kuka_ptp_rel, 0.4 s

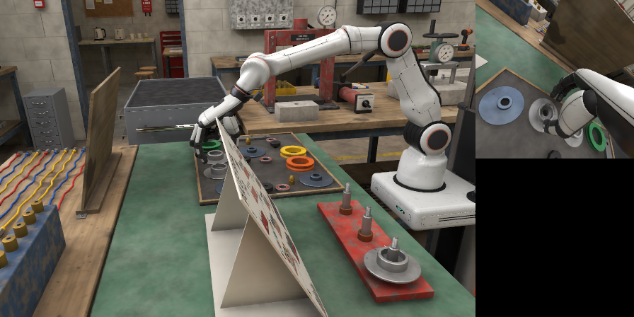R joints 2 23 83 -11 44 -12, 770 -6 71, -1 0 -100, 100 -3 -1, 63, tips 21 24 176, 34 109 178, 9 109 178, -14 57 94, -30 55 84. Torso joints 347. Base. Camera 854 1090 501, -12 -92 -37, -99 14 -3

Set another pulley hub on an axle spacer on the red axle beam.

PTP_REL {A1 -0.08, A2 0.10, A3 2.50, A4 0.78, A5 -3.05, A6 0.96}
GRIP(63.3)
